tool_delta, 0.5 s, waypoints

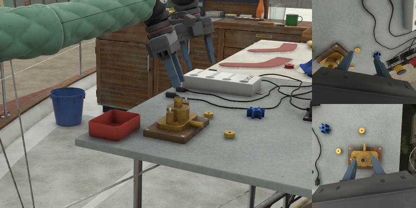R 60 286 1146, 36 93 -9, -24 0 -97, 42. L 132 276 1325, 27 95 -13, 92 -22 31, 62. Camera 424, 0 29 96, 100 -2 0

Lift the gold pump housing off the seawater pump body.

R500494500500500501500 L512503482494495529500
